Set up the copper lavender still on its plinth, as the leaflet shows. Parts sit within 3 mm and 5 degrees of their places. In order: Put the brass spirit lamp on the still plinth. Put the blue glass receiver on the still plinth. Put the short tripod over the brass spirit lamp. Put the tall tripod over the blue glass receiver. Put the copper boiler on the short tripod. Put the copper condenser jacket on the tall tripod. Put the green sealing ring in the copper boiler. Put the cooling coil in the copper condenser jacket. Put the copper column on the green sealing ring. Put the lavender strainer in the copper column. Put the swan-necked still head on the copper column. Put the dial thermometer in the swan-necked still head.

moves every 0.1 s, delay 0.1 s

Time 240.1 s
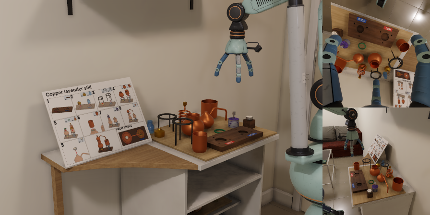C515 R577578674500600500412500453142t500418647i571541647m429541647e649490630

hold
B501503504
B503509514
B505517528
B507524539
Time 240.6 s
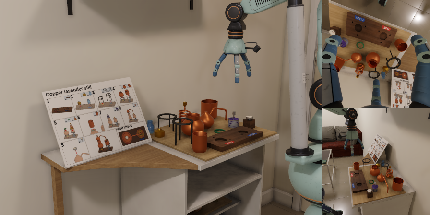C515 R572578670500600500414500449142t500418647i571541647m429541647e645490629

B508529545
B508530546
B507527543
B506521535
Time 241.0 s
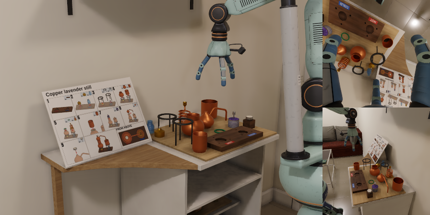C515 R553578655500600500421500438142t500418647i571541647m429541647e631490625

B504514523
hold
hold
hold
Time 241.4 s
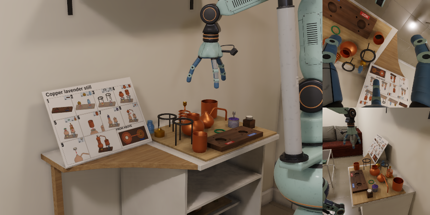C515 R548578651500600500424500435142t500418647i571541647m429541647e628490624

hold
hold
hold
hold
